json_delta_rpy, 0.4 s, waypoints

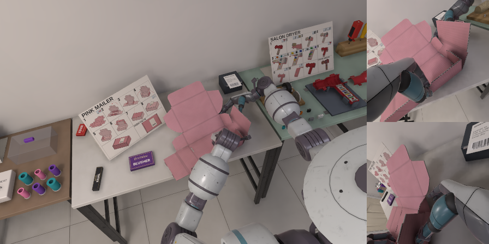R 831 -122 924, -56 76 -32, 79 39 -47, 114, tips 21 -9 153, 30 125 155, 6 125 155. L 633 16 915, -9 -1 -100, -99 -6 9, 0, tips 22 -48 153, 25 -65 153, 6 -63 153. Base. Camera -27 309 2029, 63 -12 -77, -31 -94 -11

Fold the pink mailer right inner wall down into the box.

{"right": {"position": {"x": -1.9, "y": 25.7, "z": 8.5}, "rotation": {"roll": -0.1, "pitch": -3.6, "yaw": 8.1}, "grip": 0.95, "thumb": {"thumb_x": 1.2, "thumb_y": 0.7, "thumb_z": 0.5}, "middle": {"middle_x": 0.1, "middle_y": -0.6, "middle_z": 0.0}}, "left": {"position": {"x": 0.4, "y": 0.8, "z": -9.0}, "rotation": {"roll": -0.2, "pitch": 0.7, "yaw": 0.0}, "thumb": {"thumb_x": 3.9, "thumb_y": -30.8, "thumb_z": -13.6}, "index": {"index_x": 3.3, "index_y": 18.5, "index_z": -8.3}, "middle": {"middle_x": 0.5, "middle_y": 8.5, "middle_z": -4.3}}, "base": {"forward": 0.1, "left": 0.1, "turn_left": 0.0}}
